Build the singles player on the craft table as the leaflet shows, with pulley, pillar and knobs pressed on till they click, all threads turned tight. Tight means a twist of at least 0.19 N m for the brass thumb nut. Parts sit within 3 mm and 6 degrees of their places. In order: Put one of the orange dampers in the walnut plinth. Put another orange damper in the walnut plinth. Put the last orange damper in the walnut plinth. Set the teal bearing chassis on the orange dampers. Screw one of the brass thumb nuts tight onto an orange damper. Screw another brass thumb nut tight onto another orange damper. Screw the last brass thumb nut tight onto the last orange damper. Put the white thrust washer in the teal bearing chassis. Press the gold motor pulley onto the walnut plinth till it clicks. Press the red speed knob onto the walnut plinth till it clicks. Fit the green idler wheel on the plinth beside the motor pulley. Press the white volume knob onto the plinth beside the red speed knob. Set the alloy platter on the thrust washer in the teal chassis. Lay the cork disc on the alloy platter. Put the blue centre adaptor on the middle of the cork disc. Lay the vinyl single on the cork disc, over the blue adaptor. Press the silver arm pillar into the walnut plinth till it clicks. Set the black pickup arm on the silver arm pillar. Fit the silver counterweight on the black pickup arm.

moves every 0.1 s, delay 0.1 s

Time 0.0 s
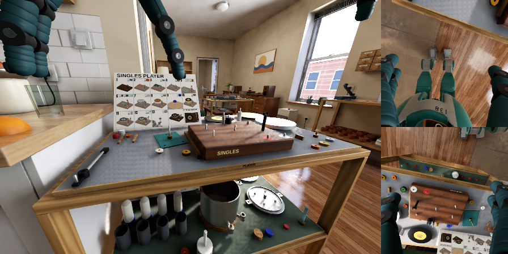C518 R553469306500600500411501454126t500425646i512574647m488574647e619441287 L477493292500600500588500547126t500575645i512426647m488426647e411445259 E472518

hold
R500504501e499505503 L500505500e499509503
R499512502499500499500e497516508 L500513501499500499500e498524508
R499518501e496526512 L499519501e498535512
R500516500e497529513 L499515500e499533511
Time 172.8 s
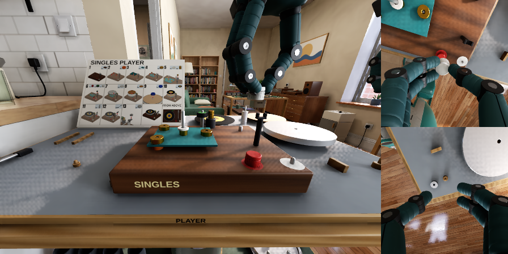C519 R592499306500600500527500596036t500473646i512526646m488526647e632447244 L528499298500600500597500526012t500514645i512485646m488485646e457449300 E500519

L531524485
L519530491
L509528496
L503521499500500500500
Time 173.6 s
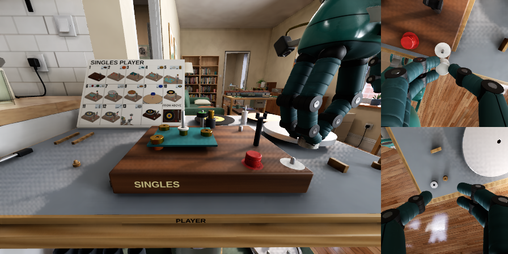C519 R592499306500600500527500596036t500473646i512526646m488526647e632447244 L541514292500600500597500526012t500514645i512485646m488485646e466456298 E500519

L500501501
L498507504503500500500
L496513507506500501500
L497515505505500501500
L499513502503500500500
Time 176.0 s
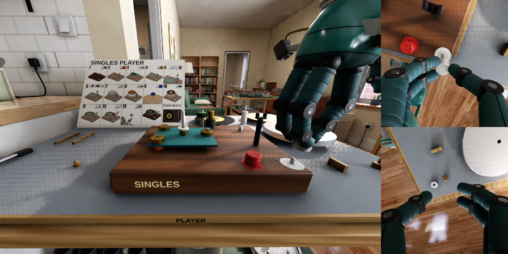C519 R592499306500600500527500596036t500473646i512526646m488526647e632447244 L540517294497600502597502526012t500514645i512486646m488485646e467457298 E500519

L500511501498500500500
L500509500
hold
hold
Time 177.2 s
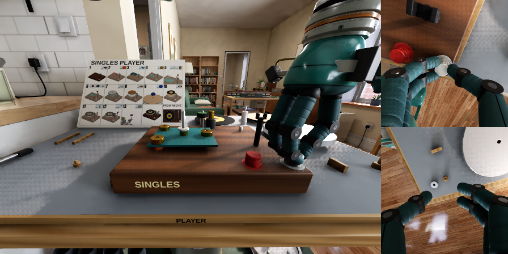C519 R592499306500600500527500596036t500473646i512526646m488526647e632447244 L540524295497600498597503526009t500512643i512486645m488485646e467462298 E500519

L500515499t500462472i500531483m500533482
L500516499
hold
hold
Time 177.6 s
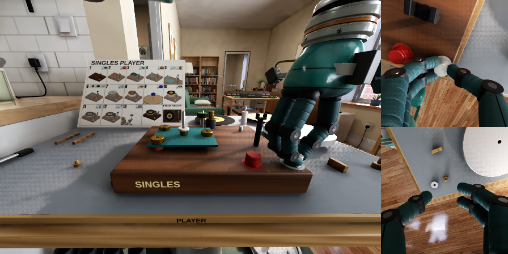C519 R592499306500600500527500596036t500473646i512526646m488526647e633447245 L540524295497600499597503526009t500511643i512486645m488485646e468462298 E500519

hold
L499508499
L499503499
L499499499
L499497499
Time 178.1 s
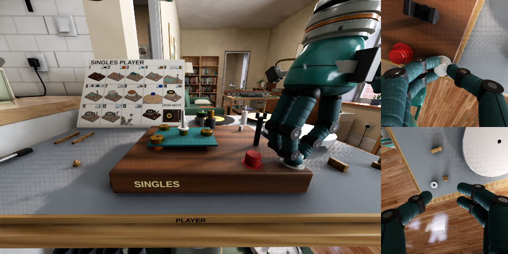C519 R592499306500600500527500596036t500473646i512526646m488526647e632447244 L540524295496600498597504526009t500511643i512486645m488484646e467462298 E500519

L500497499
hold
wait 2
R499498506500501500500t500493500i500507501m500507500 Lt500479489i500517493m500518493
R498496512500505500500 L499496499t500501500i500501500m500501500
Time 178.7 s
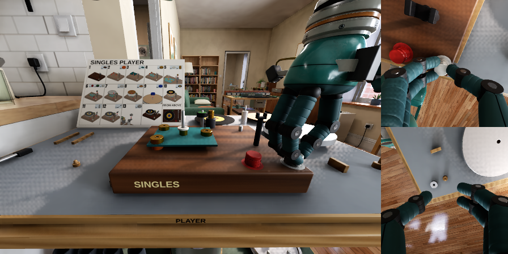C519 R592499307500600500527500596036t500473646i512526646m488526647e632447245 L540524295496600498597504526009t500511643i512486645m488484646e467462298 E500519

R498499516500516500500i500506500 Lt500501500i500499500m500499500
R498503516500526500500e495503515 L500496499t500502500i500498500m500497500
R498505516500530500500 L501495499t500501499i500497499m500496499
R498505516500531500500 L500494500t500508500i500492500m500492500
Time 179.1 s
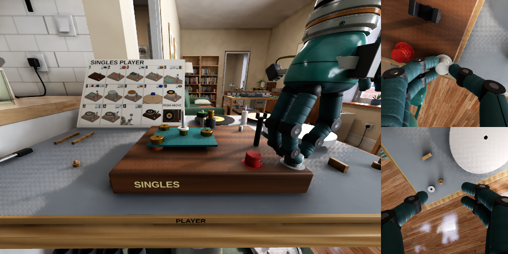C519 R591499313500600500552500585049t500466646i512533647m488533647e630449252 L540522294497600498597504525015t500515644i512483646m488482647e467461298 E500519

R498506516499531500500 L500490501t500517501i500484500m500486500
R498506516500532500500 L499483503t500517502i500486501
R498506516500532500500 L495473509500496500500
R498506516500531500500 L492467516500491500500
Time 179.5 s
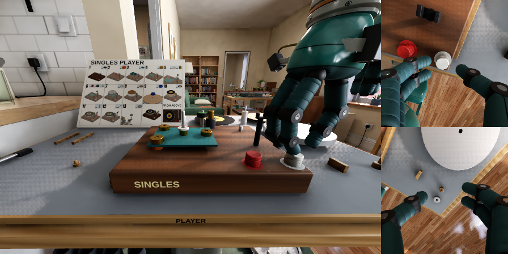C519 R591501320500600500585500552050t500466646i512533646m488533647e628452258 L540516295497600498596504526044t500530645i512469646m488469647e466457298 E500519

R498506516500531500500 L488471524500482500500
R498506516500531500500 L486479529500474500500t500501500
R498506516500531500500 L484486532501470500500t500501500
R498506516500532500500e493502512 L483490534501469499500
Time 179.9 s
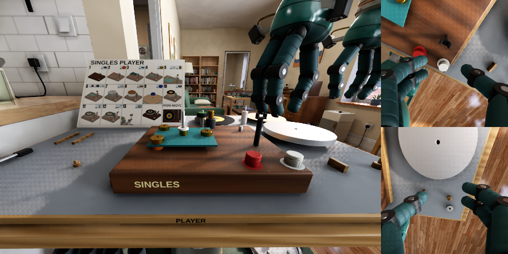C519 R590504326500600500599500514050t500466646i512533646m488533647e626454262 L535506304498600498587503549049t500533646i512467647m488467647e462452299 E500519

R498506516500532500500 L482494535501469499500
R498506516500531500500 L482496535501469500500
R498507516500531500500 L483498535501469500500
R499506516500531500500 L484500535501470500500
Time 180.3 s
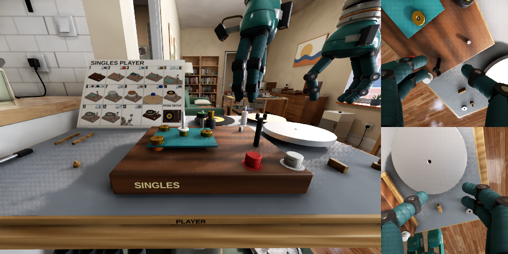C519 R590507333500600500595500468050t500466646i512533646m488533647e623456268 L528503319500600498556502583049t500534646i512467647m488467647e456451300 E500519

R498505516500531500500 L484504534501471500500
R498505516500531500500 L485509530501473500500
R498506516500532500500 L489513522501479500500
R498506516500532500500 L494514512501486500500
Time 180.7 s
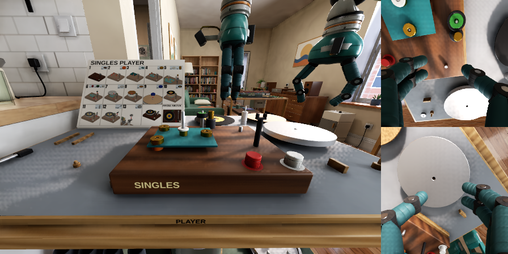C519 R589509340500600500570500429050t500466646i512533646m488533647e619458273 L521504334500600499515501599049t500534646i512467647m488467647e454451301 E500519

R498506516500530500500 L498510505
R499505514500526500500
R499503508500516500500 L500500500500500500500
R500501503500506500500
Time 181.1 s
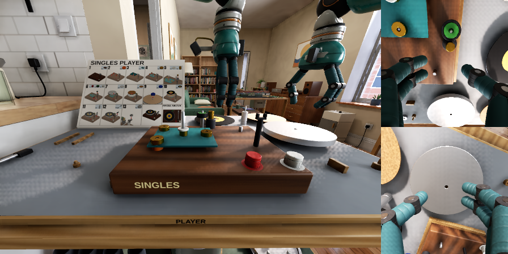C519 R588512347500600500533500405050t500466646i512533646m488533647e615460278 L519508337500600500503500600049t500534646i512467647m488467647e453453301 E500519

hold
R500500500
hold
B500496500
B500489500
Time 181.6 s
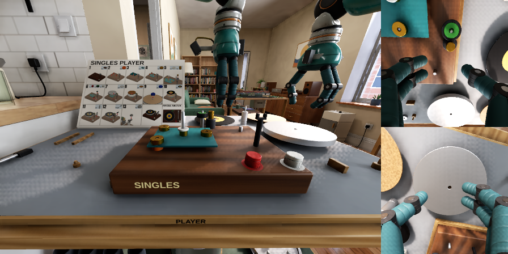C519 R588512347500600500528500404050t500466646i512533646m488533647e614460278 L519508337500600500503500600049t500534646i512467647m488467647e453453301 E500519

B500482500
B501475500
B501470500
B501468500
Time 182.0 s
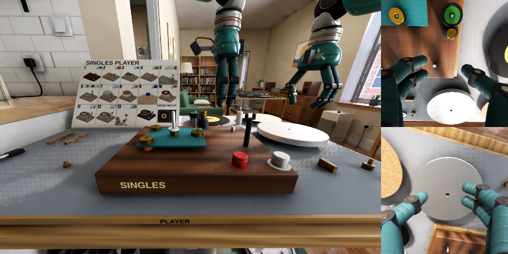C519 R588512347500600500528500404050t500466646i512533646m488533647e615461278 L519508337501600500503500600049t500534646i512467647m488467647e453453301 E500519

B500468500
B500469500
B500472500
B501478500
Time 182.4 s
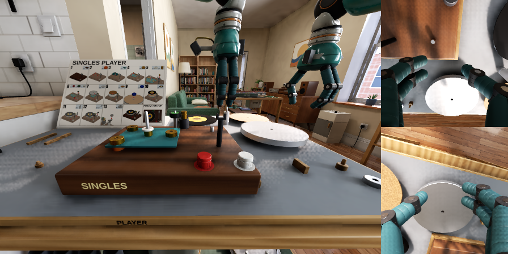C519 R588512347500600500528500404050t500466646i512533646m488533647e614460278 L519508337500600500503500600049t500534646i512467647m488467647e453453301 E500519

B501485500
L498500500500500500500 B500493500
hold
hold
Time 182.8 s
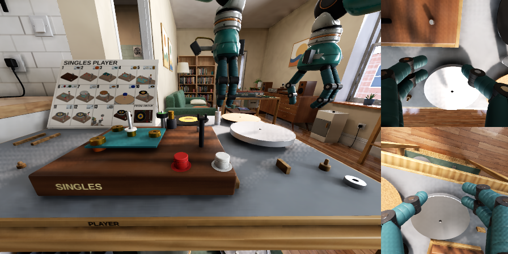C519 R588512347500600500528500404050t500466646i512533646m488533647e614460278 L519508337500600500503500600049t500534646i512467647m488467647e453453301 E500519

hold
hold
hold
hold
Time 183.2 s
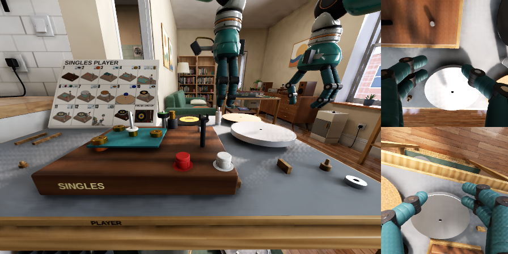C519 R588512347500600500528500404050t500466646i512533646m488533647e615460278 L519508337500600500503500600049t500534646i512467647m488467647e453453301 E500519

hold
R498500500500500501500 L502501501500500499500
R495502500499500503500 L505505503500500497500
R491514501497500508500 L508517504500500492500
R489526502496500511500 L510529505500500488500
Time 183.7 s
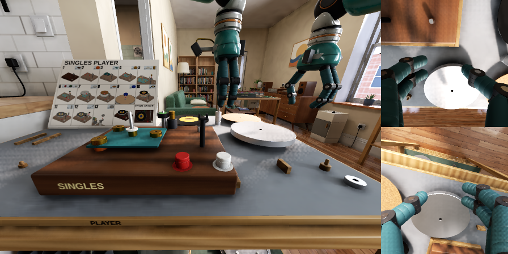C519 R587512347498600500528500404050t500466646i512533646m488533647e614461279 L520509337502600500503500600049t500534646i512467647m488467647e454454301 E500519

R489529502496500512500 L509533506499500487500
R490526501497500512500 L509530506499500488500
R492521500498500509500 L507523505500500490500
R494515500498500506500 L505517503500500493500
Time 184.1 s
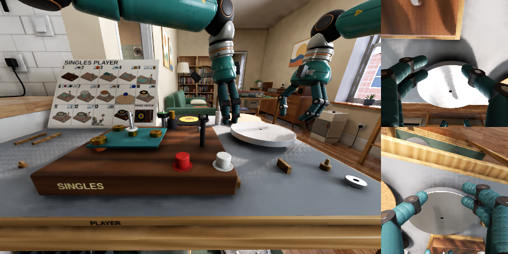C519 R582523348481598494528500404050t500466646i512533646m488533647e613468280 L524522340519598499503500600049t500534646i512467647m488467647e449464302 E500519

R497508501499500504500 L503509501
L501504500500500499500
R500500500500500500500
hold
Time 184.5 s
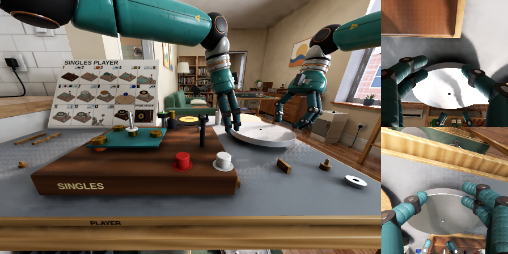C519 R581528348475597493528500404050t500466646i512533646m488533647e613471280 L526527340526597499503500600049t500534646i512467647m488467647e447468303 E500519

R500501500 L500501500
R501508498 L500507499
R502516496 L501514499
R501518497 L501517499
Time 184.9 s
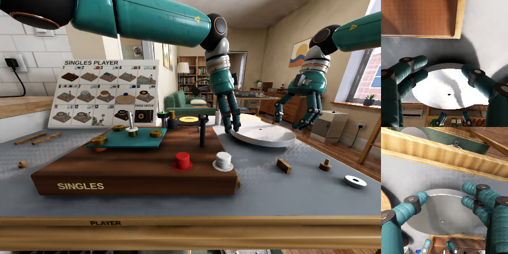C519 R581529348475597493528500404050t500466646i512533646m488533647e613471280 L526528340526597499503500600049t500534646i512467647m488467647e447469303 E500519

R499516499 L501516500
R498512500 L501511501
R498508499 L502507501
R495504499 L505504500
